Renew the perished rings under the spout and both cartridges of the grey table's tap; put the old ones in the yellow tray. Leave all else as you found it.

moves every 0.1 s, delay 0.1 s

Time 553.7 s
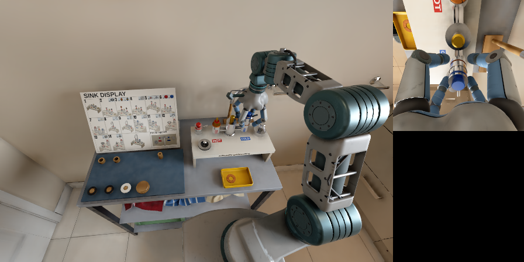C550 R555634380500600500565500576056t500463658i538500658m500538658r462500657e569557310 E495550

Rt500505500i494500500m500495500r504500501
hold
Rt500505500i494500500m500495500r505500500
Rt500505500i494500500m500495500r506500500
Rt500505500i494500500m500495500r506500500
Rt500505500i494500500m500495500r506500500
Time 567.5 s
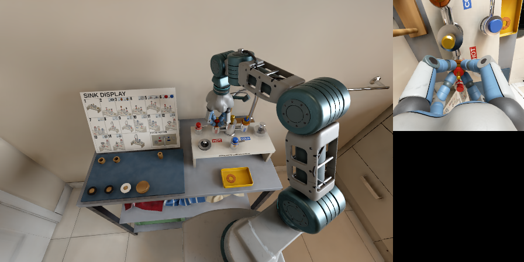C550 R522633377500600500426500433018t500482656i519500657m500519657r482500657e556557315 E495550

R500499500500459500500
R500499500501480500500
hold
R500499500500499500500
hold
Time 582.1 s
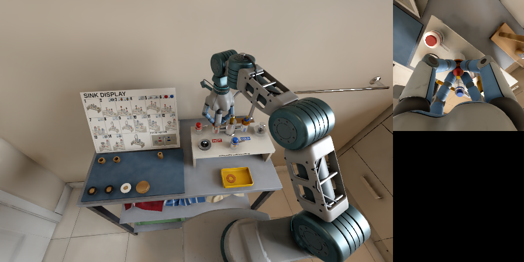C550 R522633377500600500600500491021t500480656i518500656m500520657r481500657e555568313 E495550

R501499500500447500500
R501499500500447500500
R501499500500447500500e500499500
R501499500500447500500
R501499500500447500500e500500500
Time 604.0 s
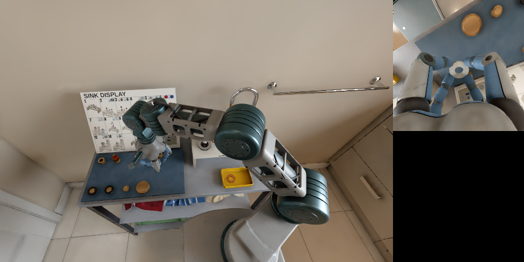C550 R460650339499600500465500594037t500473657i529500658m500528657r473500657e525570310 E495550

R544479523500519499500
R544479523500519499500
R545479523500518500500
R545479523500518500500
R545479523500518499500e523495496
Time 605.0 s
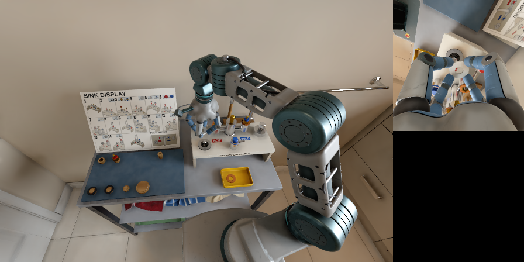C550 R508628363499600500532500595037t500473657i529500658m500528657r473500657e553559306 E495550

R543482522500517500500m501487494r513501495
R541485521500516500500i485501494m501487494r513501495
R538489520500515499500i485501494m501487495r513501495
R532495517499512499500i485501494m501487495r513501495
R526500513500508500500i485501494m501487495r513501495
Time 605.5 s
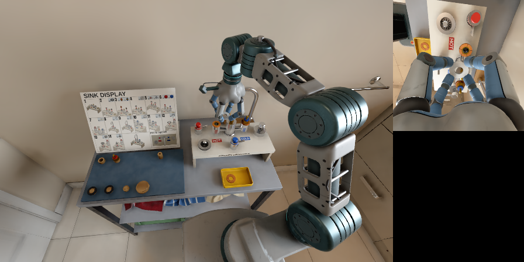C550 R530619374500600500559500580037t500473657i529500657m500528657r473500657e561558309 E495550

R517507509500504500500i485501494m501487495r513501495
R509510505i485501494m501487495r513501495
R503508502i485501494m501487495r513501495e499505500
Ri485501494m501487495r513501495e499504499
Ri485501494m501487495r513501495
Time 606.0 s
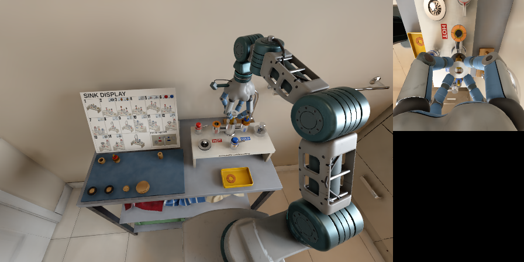C550 R539622378500600499565501576037t500473657i529500657m500528657r473500657e564560311 E495550

Ri485501494m501487495r513501495
Ri485501494m501487495r513501495
Ri485501494m501487495r513501495
R500503500i485501494m501487495r513501495
R499507500i485501494m501487495r513501495
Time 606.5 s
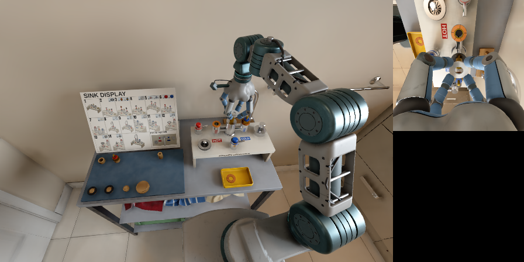C550 R539622378500600500565500576037t500473657i529500657m500528657r473500657e563560311 E495550

R499511500i485501494m501487495r513501495
R500512500i485501494m501486495r513501495
R500513500i485501494m501486495r513501495
R500513500i485501494m501486495r513501495
R500512500i485501494m501487495r513501495
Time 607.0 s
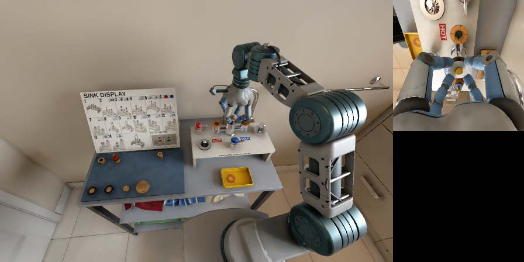C550 R538628378500600499565500576037t500473657i529500657m500528657r473500657e563561311 E495550

R500512500i485501494m501487494r513501495
R500509500i485501494m501486494r513501495
Rt500507498i485501494m502486494r513501495
Ri485501494m502487495r513501495
R500500500i485501494m502487495r513501495
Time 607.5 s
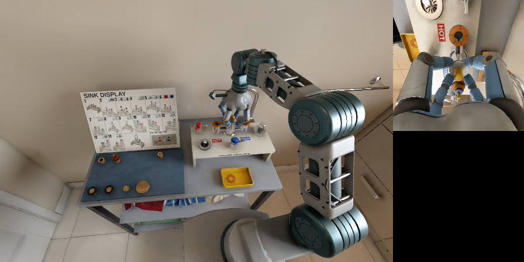C550 R538632378500600500565500576037t500472657i529500657m500528657r473500657e563561311 E495550

Ri485501494m502487495r513501495
Rt500504498i492500497m501493497r507500497
Rt500500499i501500500m500499500r501500500
Rt500498500i502500500m500502500r498500500
Rt500496500i504500500m500504500r496500500
Rt500493501i506500500m500507500r491500500
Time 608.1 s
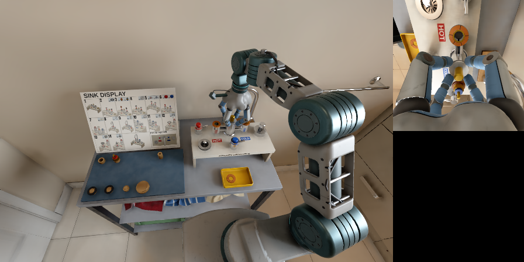C550 R538632378500600500565500576040t500471657i531500657m500530657r471500658e563561311 E495550

Ri506500500m500507500
Rt500496500i503500500m500504500r495500500
hold
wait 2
R500490500
R500480500i499500500m500499500r502500500
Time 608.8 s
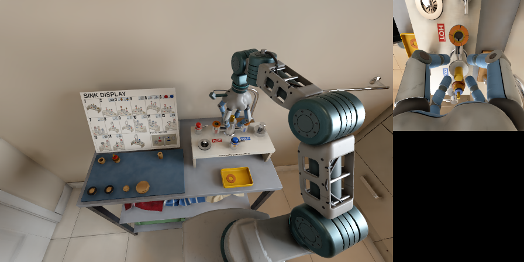C550 R538632378500600500565500576053t500464657i536500657m500536657r464500658e563561311 E495550

R497471500r501500500
R491469500
R477478498
R465492497
R466506498
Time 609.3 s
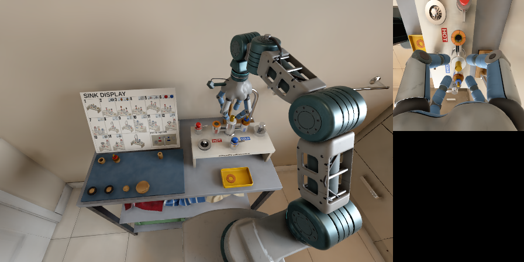C550 R534620378500600500565500576053t500464657i535500657m500535657r465500658e562559312 E495550

R474514499e487507504
R485517499e493508502
R492515498
R497509500
hold
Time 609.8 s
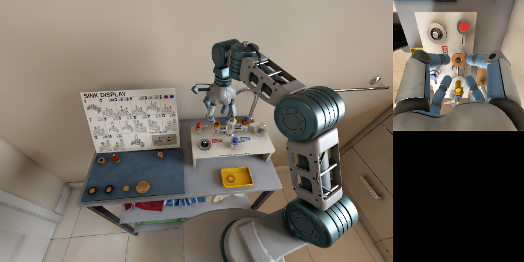C550 R522626377500600500565500576052t500464657i535500657m500535657r465500658e556562314 E495550

R501500500
hold
R500501500
R500507500
R500514500
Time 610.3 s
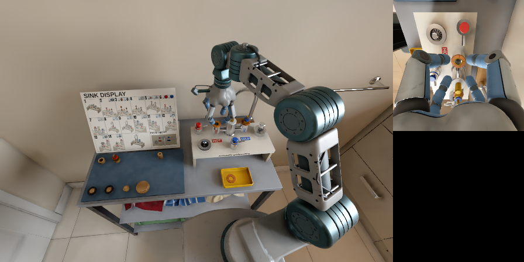C550 R522626377500600500565500576052t500464657i535500657m500535657r465500658e556562314 E495550

R500518500
R500518500
R500516499
R500512500
R500507500
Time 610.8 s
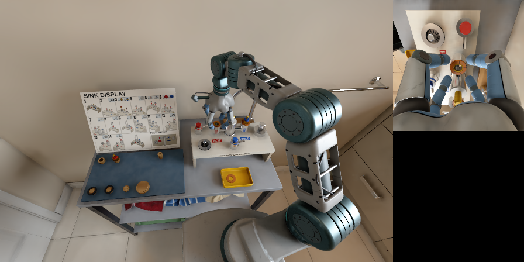C550 R522635377500600499565500576052t500464657i535500657m500535657r465500658e556563314 E495550

hold
hold
Rt500504500i495500500m500495500r505500500
hold
Rt500504500i495500500r505500500
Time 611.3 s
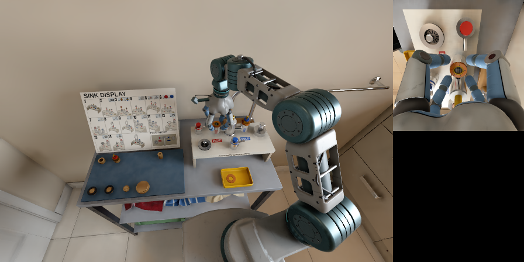C550 R522637377500600500565500576049t500466657i533500657m500533657r467500658e556563314 E495550

Rt500504500i495500500m500495500r505500500
Rt500504500i495500500m500495500r505500500
Rt500504500i495500500r505500500
Rt500504500i495500500m500495500r505500500
Rt500504500i501500500m500495500r501500500
Rt500501499i497500498m500498499r504500498
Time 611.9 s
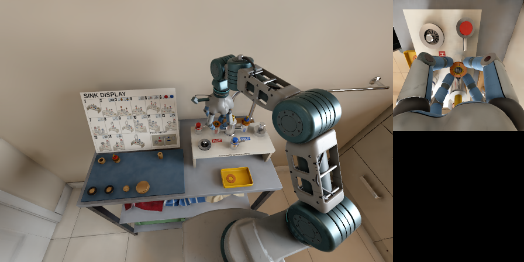C550 R522637377500600500565500576035t500472657i527500658m500527658r473500658e556563314 E495550

Rt500504498i491500496m500493497r510500496
Rt500507497i485500494m500488494r515500494
Rt500508497i485500494m500486494r515500494
hold
Rm500488495
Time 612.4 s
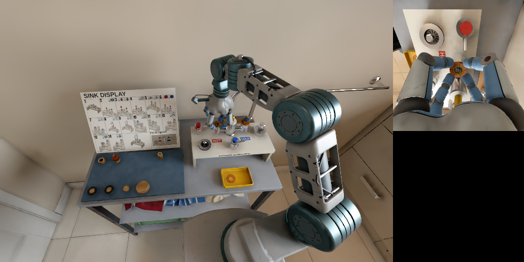C550 R522637377500600500565500576033t500473657i526500657m500525657r474500658e556563314 E495550

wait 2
R500491500
R500481499
R502475496
R506476490500501500500
R515484478
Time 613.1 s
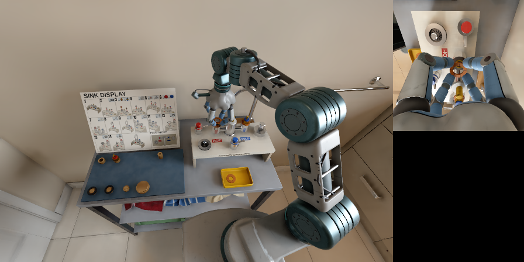C550 R522630377500600500565500576032t500473657i526500657m500525657r475500658e557562313 E495550

R522494466500500500500
R526502459e518489456
R527507457
R528511456
R527514458
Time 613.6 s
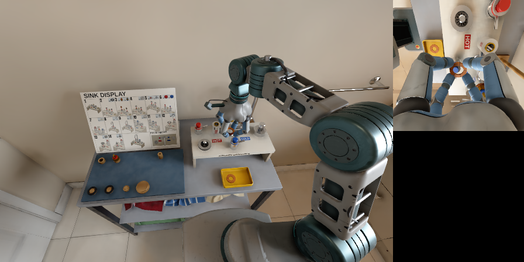C550 R534628357500600501566500576032t500473657i526500657m500525657r475500658e564555294 E495550

R525520461
R522527465
R519535471e509493482
R515540477e506496492
R512540482
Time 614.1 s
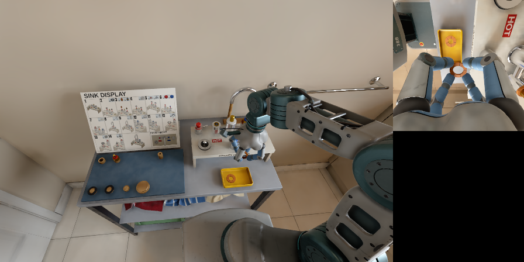C550 R545640340500600501566500576032t500473657i526500657m500525657r475500658e570551277 E495550

R510536484
R507531488
R505527493e500501509
R503521496
R501516499
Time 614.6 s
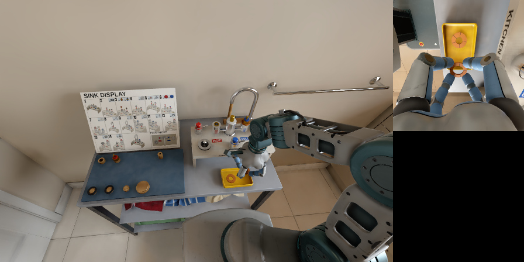C550 R550660332500600500566500576032t500473657i526500657m500525657r475500658e570551278 E495550

R500508499
hold
R500500500i487499495r514499494
hold
R500501500
R501508501
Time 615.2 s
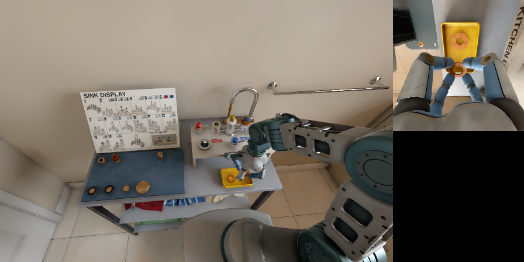C550 R550663332500600500566500575032t500473657i526500657m500525657r475500657e570551280 E495550

R501516502
R500521502
R500522501
R501520501i487499495r514499494
R501515501t500506497i490499496m500491496r511499495
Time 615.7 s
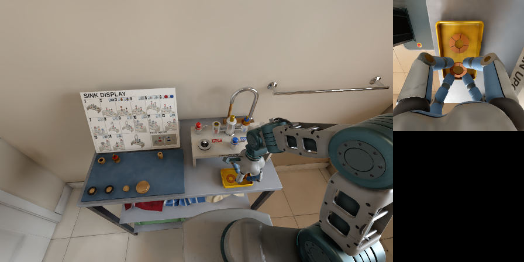C550 R550672332500600500566500575032t500473657i526500657m500525657r475500657e568554286 E495550

R500508500t500502499i497500499m500497499r504500499
Rt500499500i501500500m500501500r499500500
Rt500497500i503500500m500503500r497500500
hold
hold
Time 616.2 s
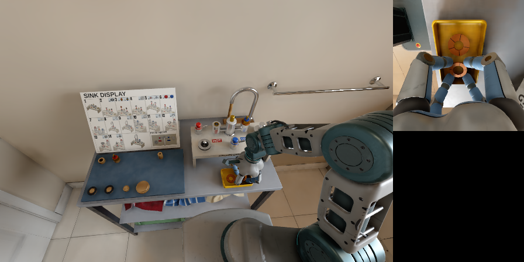C550 R550675332500600500566500575037t500471657i528500657m500527657r473500658e567555289 E495550

Ri502500500m500502500r497500500
Rt500500501m500503500
hold
Rt500499501
hold
R500499500
R500491500
R500481499
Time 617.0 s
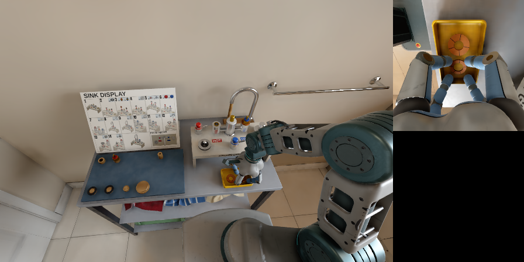C550 R550675332500600500566500575042t500469658i530500657m500530657r470500658e567555289 E495550

R500472498
R500467499t500501500i499500500r502500500
R501460503m500499501r501500500
R501456507
R501454515
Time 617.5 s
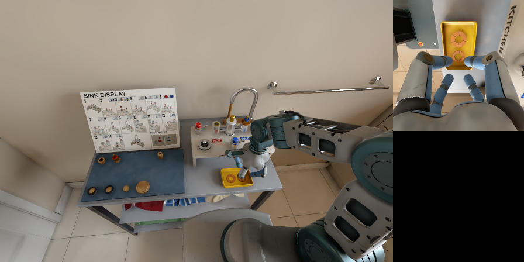C550 R551657333499600501566500575041t500470658i530500657m500530657r471500658e571550279 E495550

R501454522
R502455529
R502458533
R503463537
R503467541
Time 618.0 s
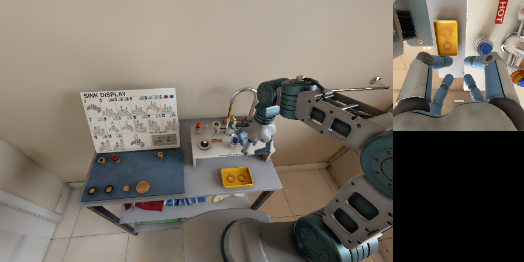C550 R552634346499600500566500575040t500470658i529500657m500529658r471500658e574549279 E495550

R503471544
R502475545
R502482544e493510539
R503490542e494512537
R503496537e494511534
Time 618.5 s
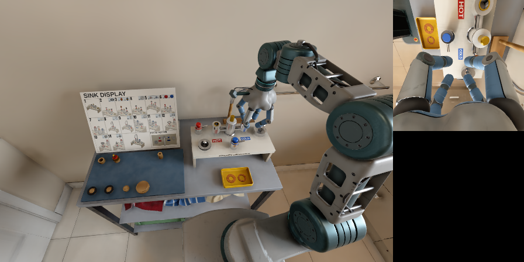C550 R554620368499600500566501576040t500470658i529500657m500529658r471500658e571552296 E495550

R502500530e495508528
R500506520e496506518
R500510511e498505509
R501507504
hold
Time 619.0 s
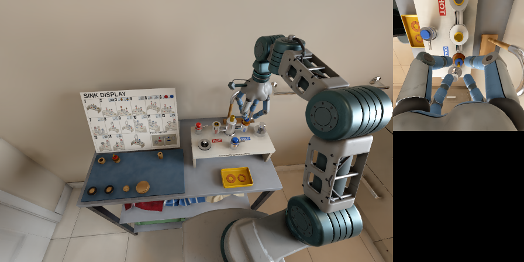C550 R555623380500600500566501575040t500470658i529500657m500529658r471500658e569557309 E495550

hold
hold
R500507500
R500515500
R500519500
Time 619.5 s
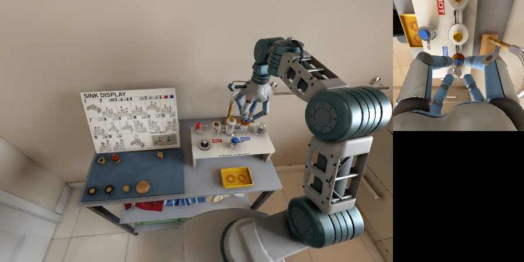C550 R555625380500600500566500575040t500470658i529500657m500529658r471500658e569557309 E495550

R500519500
R500516500
R499513500
R499507500
R500502500
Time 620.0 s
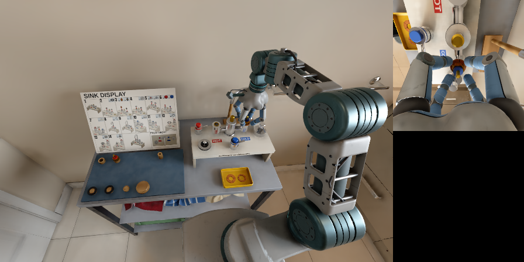C550 R555634380500600500566500576040t500470658i529500657m500529658r471500658e569558310 E495550

hold
Rt500505500i495500500m500494500r506500500
hold
Rt500506500i495500500m500494500
Rt500506500i495500500m500494500r506500500
Rt500506500i495500500m500494500r506500500
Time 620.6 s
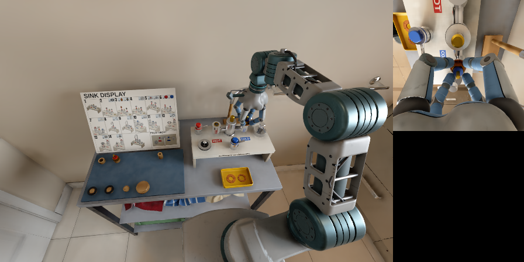C550 R555634380500600500566500575031t500474658i526500657m500525658r475500658e569558310 E495550

Rt500506500i495500500m500494500r506500500
Rt500500499i495500500m500494499r501500499
Rt500502499i499500500m500497499r503500499
R500501500t500511495i486500493m500484492r516500492
Rt500519491i477500486m500474485r527500485
R500500500500496500500t500520490i475500485m500472483r528500484
